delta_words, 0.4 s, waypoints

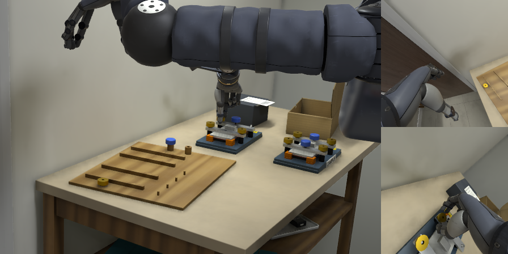R 123 518 1841, 0 100 0, 12 0 99, 38, tips 15 21 124, 24 73 125, 6 73 125, -10 41 66, -22 39 60. L -164 221 1255, 0 100 0, 95 0 -30, 96, tips 15 12 123, 21 -106 124, 4 -106 125, -13 -107 122, -28 -104 102. Base. Camera 578, 2 29 96, 100 -6 0

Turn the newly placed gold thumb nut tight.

R right 6 up 4 away 2 tipaway 7 ccw 8 open 1t500499500i499500500m500500500r500500499l500500500 L right 0 B500500500
